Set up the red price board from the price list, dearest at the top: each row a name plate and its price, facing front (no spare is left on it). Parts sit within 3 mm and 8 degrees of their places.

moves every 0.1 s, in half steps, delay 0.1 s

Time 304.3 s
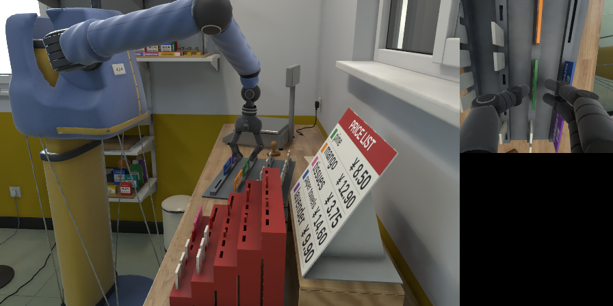C518 R514623628493600502403493523026t500475677i515523678m485524678e483486538

R501526502t500505500i500495500m500494500
R499524503t500505500i500494500m500494500
R499518503t500505500i500495500m500494500
R499508503t500505500i500494500m500494500
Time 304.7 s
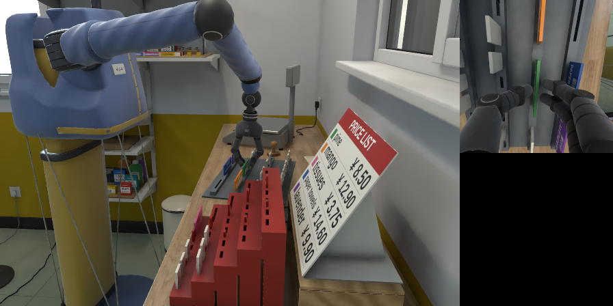C518 R514629627493600502403493523012t500482677i515517678m485517678e484490539

Rt500505500i500494500m500494500
Rt500505500i500494500m500494500
R499498503t500501500i500498500m500497500
Rt500509495i500493496m500492496
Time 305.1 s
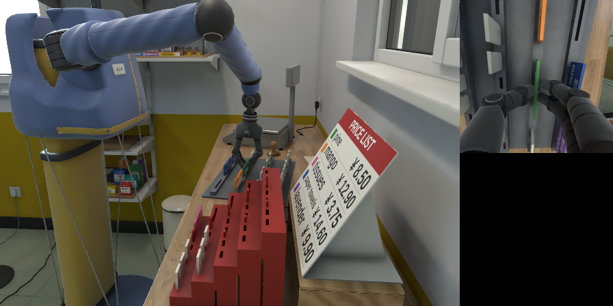C518 R514630628493600502403493523003t500486677i515512679m485511679e484491539

Rt500519490i500485492m500485492
Rt500526486i500480490m500480490
R498496501
R497492502
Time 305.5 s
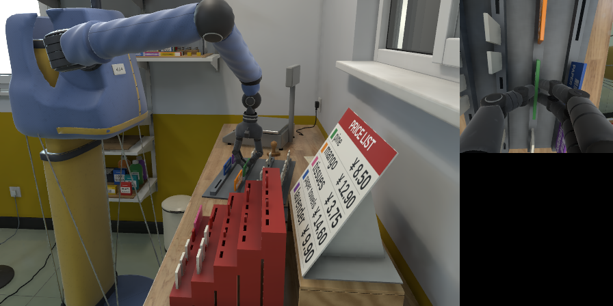C518 R515630628493600502403493523000t500488676i515510677m485510678e484491539

R498484504
R499476503
R499464503
R497454499500502500500e491472492
